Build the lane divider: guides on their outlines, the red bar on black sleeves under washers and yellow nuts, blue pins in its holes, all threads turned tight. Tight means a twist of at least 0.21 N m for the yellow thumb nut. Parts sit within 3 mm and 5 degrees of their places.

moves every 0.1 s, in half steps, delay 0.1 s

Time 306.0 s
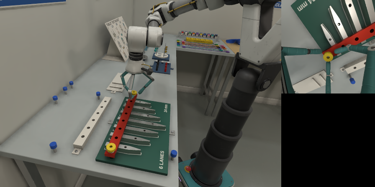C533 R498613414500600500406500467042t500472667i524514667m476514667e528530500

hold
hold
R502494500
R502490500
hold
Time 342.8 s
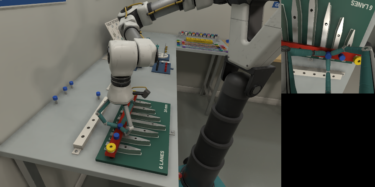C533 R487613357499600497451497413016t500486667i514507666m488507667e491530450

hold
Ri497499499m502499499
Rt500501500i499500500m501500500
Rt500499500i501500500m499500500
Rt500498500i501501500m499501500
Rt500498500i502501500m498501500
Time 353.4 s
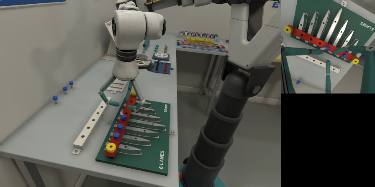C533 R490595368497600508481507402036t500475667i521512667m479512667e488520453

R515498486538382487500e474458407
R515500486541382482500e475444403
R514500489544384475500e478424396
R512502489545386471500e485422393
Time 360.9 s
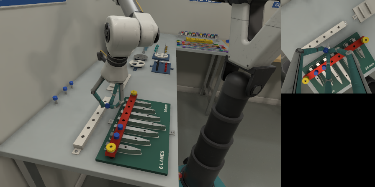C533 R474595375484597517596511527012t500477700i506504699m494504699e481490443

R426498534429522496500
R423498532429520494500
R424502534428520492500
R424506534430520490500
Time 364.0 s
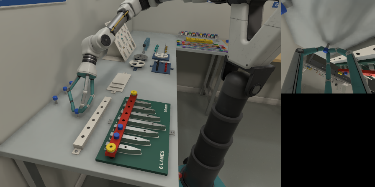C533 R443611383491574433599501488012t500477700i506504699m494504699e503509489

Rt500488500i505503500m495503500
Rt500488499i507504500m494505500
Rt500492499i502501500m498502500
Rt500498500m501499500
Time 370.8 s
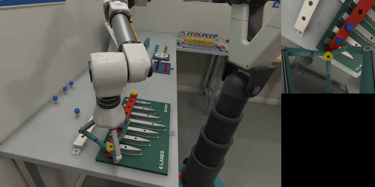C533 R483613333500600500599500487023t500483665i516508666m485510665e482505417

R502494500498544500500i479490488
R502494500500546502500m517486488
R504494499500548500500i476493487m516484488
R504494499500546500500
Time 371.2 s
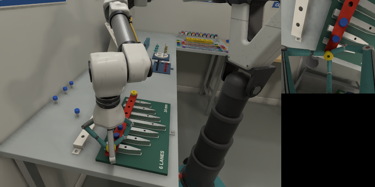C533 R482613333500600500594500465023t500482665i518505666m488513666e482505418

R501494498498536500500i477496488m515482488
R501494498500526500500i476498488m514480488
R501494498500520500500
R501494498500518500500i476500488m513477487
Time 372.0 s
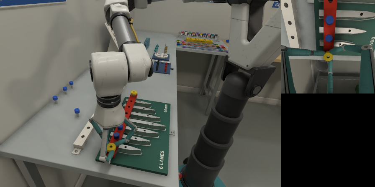C533 R483613333500600500578500437022t500483665i517502665m489515666e482507419

hold
R501498498i475504488m511473486
hold
Rt500510495i484500492m510483491
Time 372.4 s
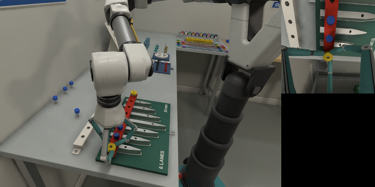C533 R483613333500600499580500440022t500483665i516503665m488515666e482507419

Rt500502499i496501499m503495499
Rt500499500i500500501m500500501
Rt500499500i500501500m499500500
Rt500498500i500502500m498500500
Rt500498500i501502500m497500500
Rt500495500i504507500m493500500
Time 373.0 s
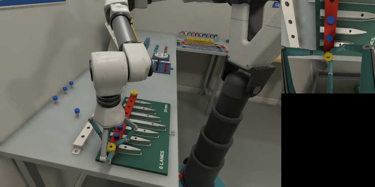C533 R483613333500600499580500440028t500480665i519503666m487517666e482507419

Rt500495501i505509500m492499500
Rt500497502i503508501m494497501
Ri500504501m497497501
Rt500500501
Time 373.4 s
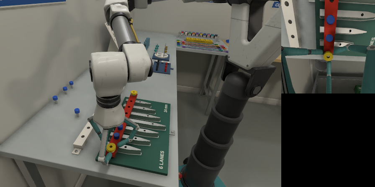C533 R483613333500600500580500439039t500475667i523512667m479515667e482507419

Rm500499500
Rm500499500
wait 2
R502496500
R500492502
R497478507
R484466520
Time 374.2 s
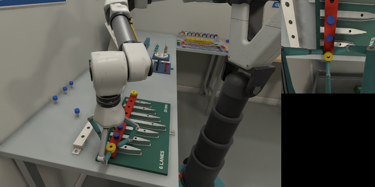C533 R482613334500600500580500439038t500475667i522513667m478513667e482507419

R459460551500498500500
R434464579500496500500
R415476602500496500500e498472589
R409486610502496500500e503476590
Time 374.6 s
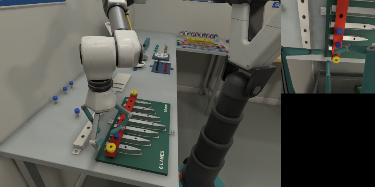C533 R474607343500600499580500441038t500475667i522513667m478513667e481503428

R405494613502496500500e508484586
R405498613e511490584
R405498613500496502500e511490573
R411502609500496502500
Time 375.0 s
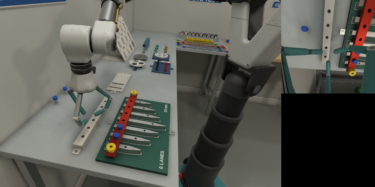C533 R457606363500600500582499442038t500475667i522513667m478513667e482499443

R420506597502496501500
R434512579502496500500
R457520551
R476520530
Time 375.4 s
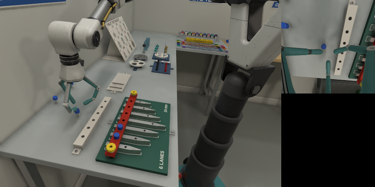C533 R443608380500600500583500444038t500475667i522513667m478513667e484499453

R493514512
hold
hold
hold
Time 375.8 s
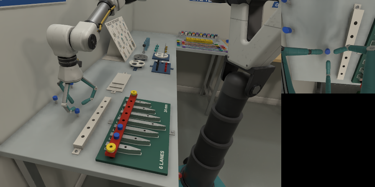C533 R440610382500600500583500445038t500475667i522513667m478513667e484501454

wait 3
R501506498
R500516498
R500528498
R501534498
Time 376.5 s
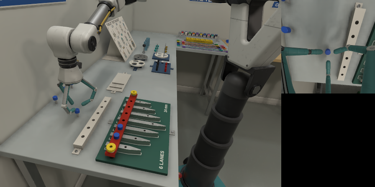C533 R440612382500600500583500445038t500475667i522513667m478513667e484502454

R502532500
R502522500e501510496
Re499502494
hold
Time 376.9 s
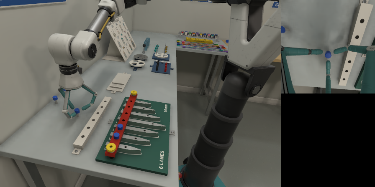C533 R440618382500600500583500445038t500475667i522513667m478513667e484505452

hold
hold
R502498500t500505500i495497500m505497500
Rt500511500i491495500m509494500
Rt500511500i490494500m510494500
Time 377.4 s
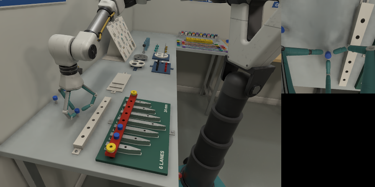C533 R440618382500600500583500445032t500478667i520511667m481511667e484504452

Rt500502499i498499499m502499499
Rt500503498i495497498m505497498
Rt500506497i493496496m507496496
hold
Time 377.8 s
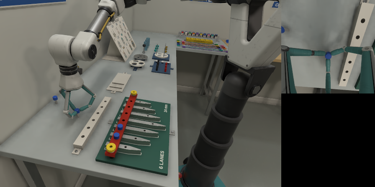C533 R440618382500600500583500445017t500485666i513507666m487507666e484504452

Ri493496497
Rm507496497
hold
hold
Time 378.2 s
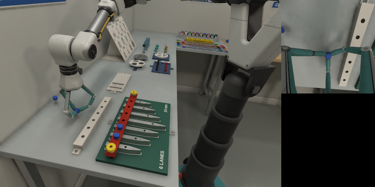C533 R440618382500600500583500445015t500487666i513507667m488507667e484504452

R506482499
R509462496
R527434492500492500500
R550416484500484500500
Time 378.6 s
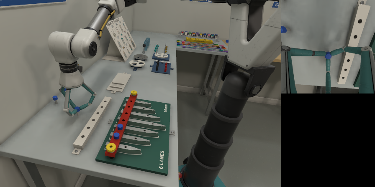C533 R441614382500600500583500445015t500487666i513507667m488507667e484503453

R583426476500472500500
R609446466500462500500e505470523
R627472462500456500500e503482512
R632486459500454500500e501492504
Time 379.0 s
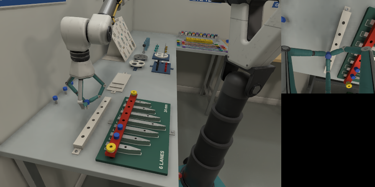C533 R455603378500600500592500461015t500487666i513507667m488507667e485497458

R634498460500456498500e498502492
R631500461500456498500e496506484
R615506465500462498500e494506483
R598512471500468500500
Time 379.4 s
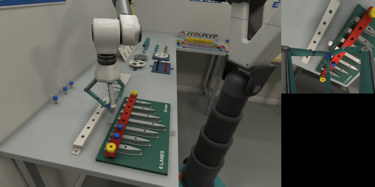C533 R478602371500600500599500487015t500487666i513507667m488507667e485496457

R567518480500478500500
R540518488
R519514493
R510506498500498498500
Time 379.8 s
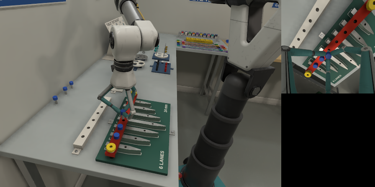C533 R489606368499600500600501499015t500487666i513507667m488507667e483498453

R503500497
Ri493497496m507497496
hold
hold
hold
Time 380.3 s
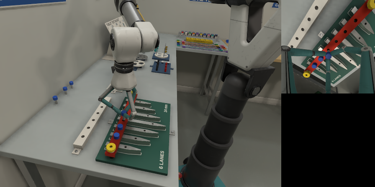C533 R489606368500600500600500500015t500487666i513507667m488507667e483499452

R502500500500500502500t500503498i494498497m506497497
R500504502503500505500t500503499m505498498
R500508502504500507500t500502499i495498498m504498498
R500510500
R502512500t500502499i496499498
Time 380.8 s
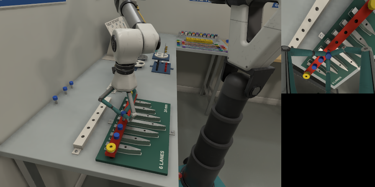C533 R489607368498600501600502500016t500486666i513507667m488507667e483499452

R502512500m504499498
R502512500
R502512500
R502512500t500501499
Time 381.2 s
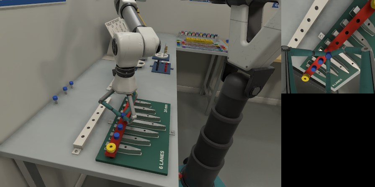C533 R489610368497600501600503500016t500486666i513508667m488508667e483501451

R504512499
R503512497m503498498
R503512497i497499498
R501508498
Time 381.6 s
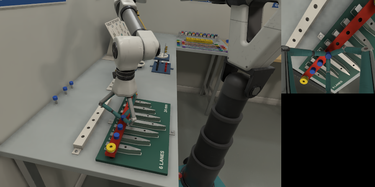C533 R489612368497600501600503500016t500486666i513508667m487507667e483503451

R502504500
hold
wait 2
Rt500501500i498499499m502500499
Rt500501500i499500500m501500500
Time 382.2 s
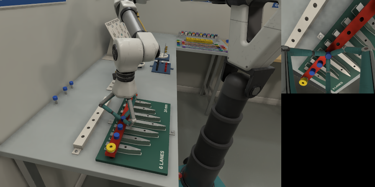C533 R489613368497600501600503500016t500486666i513508666m487507667e483504450

Rt500499500i501501500m499500500
Rt500498500i502501500m498501500
Rt500497500i502501500m498501500
Rt500497500i502501500m498501500
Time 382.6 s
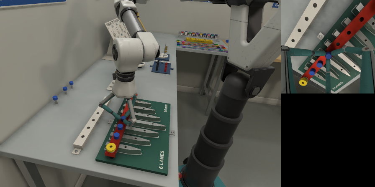C533 R489613368497600501600503500019t500485667i514509667m486508667e483504450

Rt500496500i503502500m497502500
Rm497502500
Rt500497500
Rt500499501i501500501
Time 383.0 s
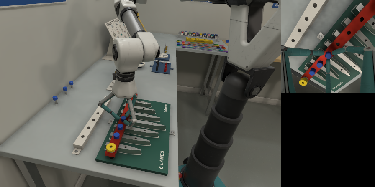C533 R489613368497600501600503500028t500480667i518511667m482510667e483504450

Rt500499501
hold
R503490497
R503480497
R502468500
R502460500
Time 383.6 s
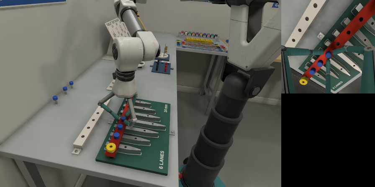C533 R489612368497600501600503500029t500479668i518511668m482510667e483503451

R502464500
hold
hold
hold
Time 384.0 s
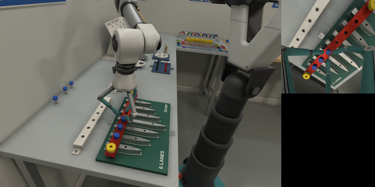C533 R489607368497600501600503500029t500479668i518511668m482510667e483500452

R501496498
hold
R501490498
R504482499
R504472499
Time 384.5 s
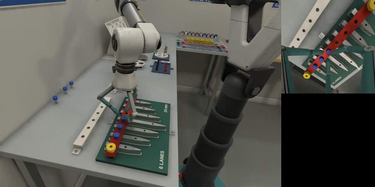C533 R489606368497600501600503500029t500479668i518511668m482510667e483499452

R504464499
R502468500
hold
R502490500
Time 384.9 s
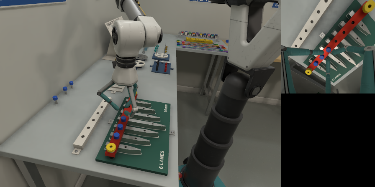C533 R489601368497600501600503500029t500479668i518511668m482510667e483497453

hold
hold
hold
Rt500497504i503501504m497502504
Rt500481518i516509518m484509518
